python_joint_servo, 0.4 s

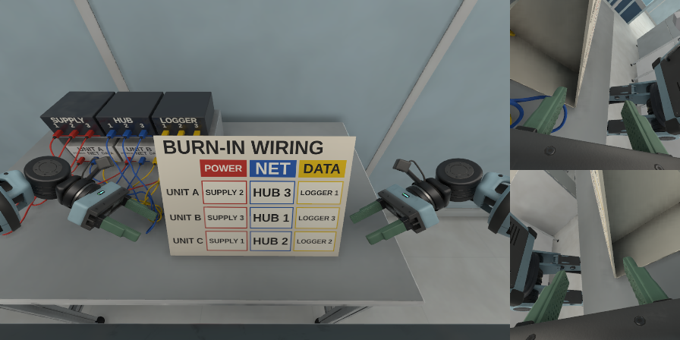R joints 82 68 -82 98 142 -70 -65, 391 -245 104, -27 84 -47, 87 0 -50, 70. L joints 80 68 -80 97 142 -72 -65, 395 253 108, -27 -85 -46, -87 0 50, 70. Torso joints 453. Base. Head 0 48. Camera 165 0 547, 67 0 -74, 0 -100 0
right.servo_j([1.427, 1.185, -1.433, 1.717, 2.479, -1.220, -1.135])
right.gripper.move(0.070)
left.servo_j([1.402, 1.184, -1.389, 1.690, 2.481, -1.254, -1.139])
left.gripper.move(0.070)
torso.move(0.453)
base.move(0.000, 0.000, 0.000)
head.move(0.001, 0.837)

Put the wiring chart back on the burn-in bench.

right.servo_j([1.381, 1.431, -1.395, 1.923, 2.526, -1.250, -1.170])
left.servo_j([1.354, 1.434, -1.350, 1.900, 2.527, -1.277, -1.175])
